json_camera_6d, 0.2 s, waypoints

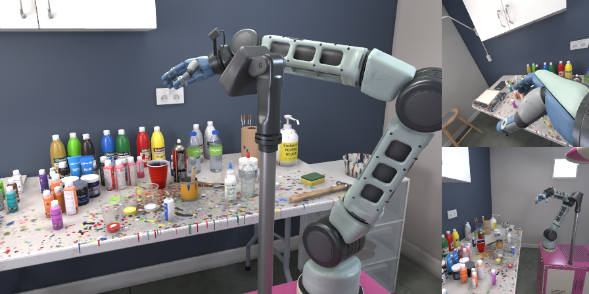R -129 -173 948, -77 60 -21, -46 -30 83, 65, tips 13 0 105, 18 78 105, 3 78 105, -10 79 102, -24 80 90. Camera 1358, -1 -96 -28
{"arm": {"position": [-0.129, -0.173, 0.948], "rotation": [-0.435, -0.743, -0.509, -0.461, -0.302, 0.835], "gripper": 0.065, "thumb": [0.013, 0.000, 0.105], "index": [0.018, 0.078, 0.105], "middle": [0.003, 0.078, 0.105], "ring": [-0.010, 0.079, 0.102], "little": [-0.024, 0.080, 0.090]}}

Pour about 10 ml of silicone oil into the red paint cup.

{"arm": {"position": [-0.140, -0.140, 0.992], "rotation": [-0.388, -0.805, -0.448, -0.385, -0.301, 0.873], "gripper": 0.065, "thumb": [0.013, 0.000, 0.105], "index": [0.018, 0.078, 0.105], "middle": [0.003, 0.079, 0.105], "ring": [-0.011, 0.079, 0.102], "little": [-0.024, 0.080, 0.090]}}
